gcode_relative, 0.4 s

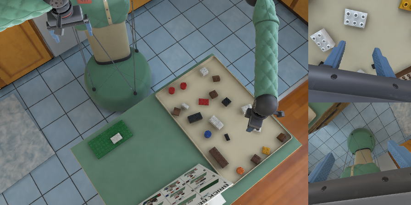R 490 -81 449, 0 0 -100, 0 -100 0, 110. L 853 564 69, 0 0 -100, 85 -53 0, 57. Camera 1204 79 1335, -40 7 -91, 22 97 -3

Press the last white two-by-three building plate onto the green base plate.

T1 G91 G1 X-0.2 Y-0.1 Z0.1
T2 G91 G1 X6.4 Y43.4 Z-16.5 A-0.3 B-0.4 C1.1 S56.6
